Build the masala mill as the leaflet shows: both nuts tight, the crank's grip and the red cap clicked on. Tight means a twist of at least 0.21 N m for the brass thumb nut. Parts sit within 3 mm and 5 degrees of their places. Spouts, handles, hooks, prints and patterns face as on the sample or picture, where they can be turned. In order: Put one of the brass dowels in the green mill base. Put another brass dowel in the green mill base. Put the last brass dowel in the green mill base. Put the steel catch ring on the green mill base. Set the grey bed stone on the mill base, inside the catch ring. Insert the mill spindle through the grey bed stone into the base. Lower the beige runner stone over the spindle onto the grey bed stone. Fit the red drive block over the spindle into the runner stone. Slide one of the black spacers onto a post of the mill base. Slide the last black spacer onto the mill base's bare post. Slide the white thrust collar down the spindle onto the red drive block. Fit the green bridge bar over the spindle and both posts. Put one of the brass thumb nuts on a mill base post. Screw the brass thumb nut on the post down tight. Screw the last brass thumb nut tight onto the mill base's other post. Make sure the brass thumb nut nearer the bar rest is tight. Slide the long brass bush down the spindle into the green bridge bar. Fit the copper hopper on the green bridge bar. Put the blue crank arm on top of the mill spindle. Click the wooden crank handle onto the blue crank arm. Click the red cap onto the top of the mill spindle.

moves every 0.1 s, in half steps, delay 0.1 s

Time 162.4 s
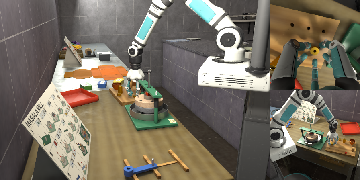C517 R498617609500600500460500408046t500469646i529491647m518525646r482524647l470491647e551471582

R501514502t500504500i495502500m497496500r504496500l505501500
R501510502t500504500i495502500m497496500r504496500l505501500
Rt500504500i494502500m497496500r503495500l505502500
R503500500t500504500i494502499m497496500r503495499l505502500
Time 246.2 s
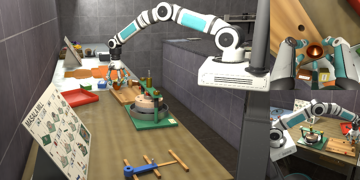C517 R467611651500600500464500593068t500459647i541487646m525534647r475535647l460487647e541501599

R502512499t500506500m497496500r503496500l505502500
Rt500506500i496501500m497496500r503496500l505501500
Rt500506500i496502500m497496500r503496500l505501500
Rt500506500i496502500m497496500r503496500l505502500
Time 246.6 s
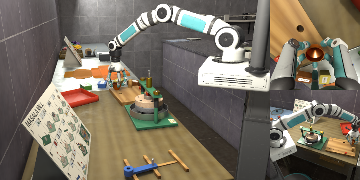C517 R467613651500600500464500593055t500466647i536488646m521530647r478530647l465488647e540502599

Rt500506500i496502500m497496500r503496500l505502500
Rt500500499i496501500m500499500r500499499l505502500
Ri496501500r500500499l500500499
R502496499t500505498i498500499m497496498r503495498l504501498
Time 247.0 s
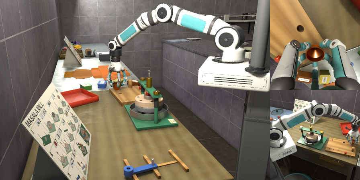C517 R467613651500600500464500593054t500467647i532490647m521529647r479529647l468489647e540502599

R502482499t500512497i491503497m492490496r508489496l511504496
R503464498t500516494i484505493m488483492r512483492l519506492
R510442490500498500500t500518493i480507491m486481490r514480490l522507490
R516426478500496500500
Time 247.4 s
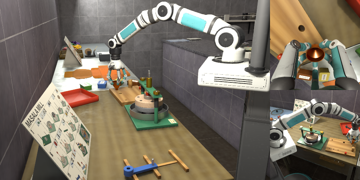C517 R467606650500600500463500593050t500470647i531490646m520528647r480528646l469490646e542496598

R524420456500492500500t500516493i482506492r512481491l520507491
R533424436500490500500i483506492m487483491r512482491l519506492
R540432425500488500500t500515494i484505493m488483492r511483492l518506492
R544438420500486500500t500514494m488484492l517506492
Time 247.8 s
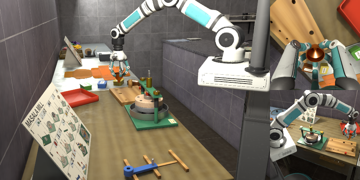C517 R474590637499600500457499590050t500470647i531490646m520528647r480528646l469490646e549477589

R544442417499484498500i485505493l517506493
R544444417499484498500m489484492
R544448417497486500500
R546450416497486500500
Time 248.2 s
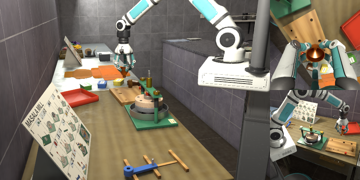C517 R483578619499600500447499585050t500470647i531490646m520528646r480528646l469490646e560462578

R547452415499484498500
R546452413499484498500
R546456413499484498500
R548460412499484498500
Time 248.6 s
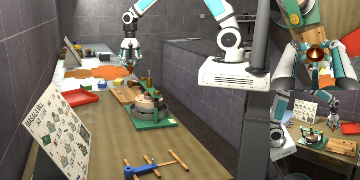C517 R493569601499600500437500578050t500470647i531490646m520528646r480528646l469490646e573451566

R549464410500484500500
R549468410500484500500
R550480408497484500500
R548492409497484500500
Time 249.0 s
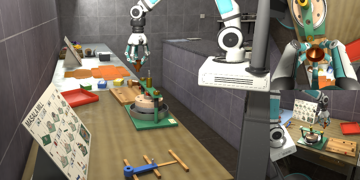C517 R504563581499600500428499569050t500470647i531490646m520528646r480528646l469490646e587445557

R544512420499486498500
R536530436499488498500i485506493m488484492r510483493
R522538460
R509534483
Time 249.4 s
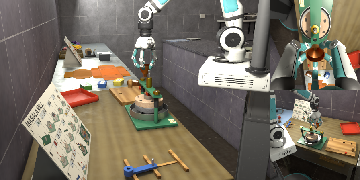C517 R511568566500600500422500563050t500470647i531491646m520528646r480528647l469490646e592444554

R503522498
R504510502
R504504502
R503500500500498500500i486505494m490484493l516507493
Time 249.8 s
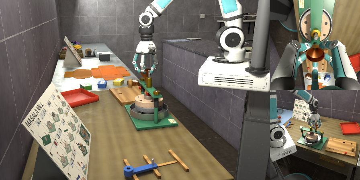C517 R512571566500600500422500563050t500470647i531491646m519528646r480528647l469490646e590444554

Rt500513495
hold
Rr510484493
hold
R502498503
R504498505
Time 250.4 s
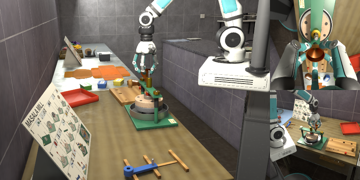C517 R512571566500600500422500562050t500470647i531491646m520528646r480528647l469490646e590444554

hold
hold
hold
R501506502
R501512502
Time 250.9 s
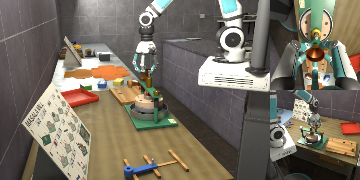C517 R512572566500600500422500562050t500470647i531491646m520528646r480528647l469490646e589444554

R503512500500500503500
R504512502
R504514502
R501516502i487505494m490485493l515507493
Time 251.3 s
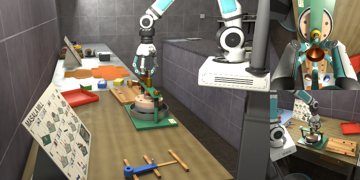C517 R512575566499600500422499562050t500470647i531491646m520528646r480528647l469490646e587445554

R501516502
R503514500
R504512502
R504512502
